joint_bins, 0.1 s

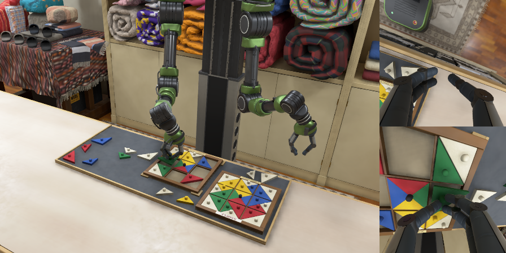R joints -26 25 75 32 -102 110, 517 35 968, -12 -21 -97, 28 -94 17, 2, tips 0 -11 145, 12 12 147, -12 5 145. L joints 48 0 120 -33 -95 -132, 299 552 1038, 0 0 -100, -28 96 0, 20, tips 0 19 146, 12 -18 146, -12 -18 146. Torso joints 753. Base. Camera 1617 678 1809, -79 -40 -48, -46 89 3

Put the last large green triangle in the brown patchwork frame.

129 129 125 130 130 128 0 128 128 128 128 128 128 128 128 128 128 128 128 128 128 128 41 128 128 128 128 128 128 128 128 128 128 128 128 128
